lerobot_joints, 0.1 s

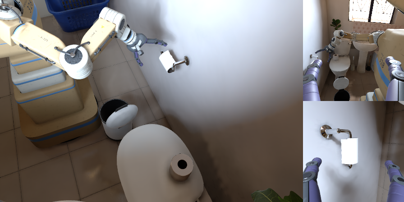R joints 76 55 -60 101 -74 -37 -54, 554 -383 776, 63 -7 -77, -77 5 -63, 126, tips 0 -74 146, 0 74 147. L joints 64 68 -37 131 -25 40 -169, 297 115 1049, -9 -99 -7, -99 8 12, 126, tips 0 75 146, 0 -74 147. Torso joints 314. Camera 234 -1079 1537, 23 50 -83, 92 -39 2
{"right_j1.pos": 75.5, "right_j2.pos": 55.2, "right_j3.pos": -60.2, "right_j4.pos": 101.1, "right_j5.pos": -74.4, "right_j6.pos": -37.3, "right_j7.pos": -53.8, "right_grip.pos": 100, "right_thumb_x.pos": 0.0, "right_thumb_y.pos": -74.4, "right_thumb_z.pos": 146.1, "right_index_x.pos": 0.0, "right_index_y.pos": 73.7, "right_index_z.pos": 146.7, "left_j1.pos": 64.3, "left_j2.pos": 68.2, "left_j3.pos": -36.8, "left_j4.pos": 130.9, "left_j5.pos": -25.4, "left_j6.pos": 39.5, "left_j7.pos": -168.6, "left_grip.pos": 100, "left_thumb_x.pos": 0.0, "left_thumb_y.pos": 74.6, "left_thumb_z.pos": 146.0, "left_index_x.pos": 0.0, "left_index_y.pos": -74.1, "left_index_z.pos": 146.5, "t1.pos": 314.4}

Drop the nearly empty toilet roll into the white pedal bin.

{"right_j1.pos": 77.9, "right_j2.pos": 51.4, "right_j3.pos": -63.0, "right_j4.pos": 99.3, "right_j5.pos": -76.3, "right_j6.pos": -39.4, "right_j7.pos": -52.5, "right_grip.pos": 100, "right_thumb_x.pos": 0.0, "right_thumb_y.pos": -74.4, "right_thumb_z.pos": 146.1, "right_index_x.pos": 0.0, "right_index_y.pos": 73.6, "right_index_z.pos": 146.8, "left_j1.pos": 64.4, "left_j2.pos": 68.2, "left_j3.pos": -36.7, "left_j4.pos": 130.9, "left_j5.pos": -25.4, "left_j6.pos": 39.6, "left_j7.pos": -168.6, "left_grip.pos": 100, "left_thumb_x.pos": 0.0, "left_thumb_y.pos": 74.6, "left_thumb_z.pos": 146.0, "left_index_x.pos": 0.0, "left_index_y.pos": -74.1, "left_index_z.pos": 146.5, "t1.pos": 314.3}
